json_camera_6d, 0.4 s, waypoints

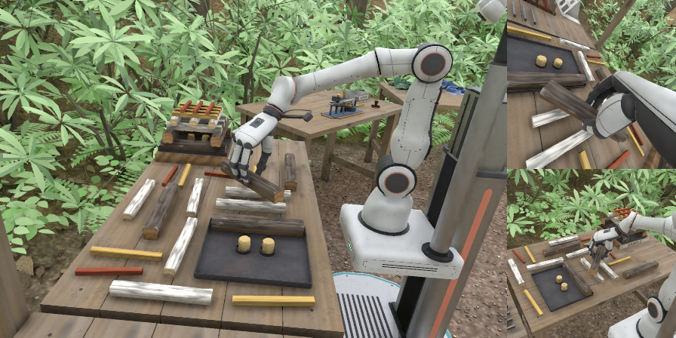R -6 19 1131, -11 92 39, -74 18 -64, 34, tips 21 40 176, 34 96 178, 9 96 178, -14 61 80, -31 60 72. Base. Camera 600, 6 -90 -42
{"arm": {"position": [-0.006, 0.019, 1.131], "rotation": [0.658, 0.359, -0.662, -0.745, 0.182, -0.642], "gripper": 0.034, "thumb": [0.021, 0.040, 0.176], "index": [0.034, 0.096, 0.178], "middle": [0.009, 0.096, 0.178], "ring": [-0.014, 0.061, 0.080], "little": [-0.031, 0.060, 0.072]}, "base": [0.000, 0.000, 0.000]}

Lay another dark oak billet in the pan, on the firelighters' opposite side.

{"arm": {"position": [-0.003, 0.060, 1.041], "rotation": [0.811, 0.292, -0.508, -0.576, 0.242, -0.781], "gripper": 0.019, "thumb": [0.023, 0.065, 0.168], "index": [0.033, 0.085, 0.175], "middle": [0.009, 0.084, 0.174], "ring": [-0.015, 0.061, 0.080], "little": [-0.030, 0.059, 0.073]}, "base": [0.000, 0.000, 0.000]}
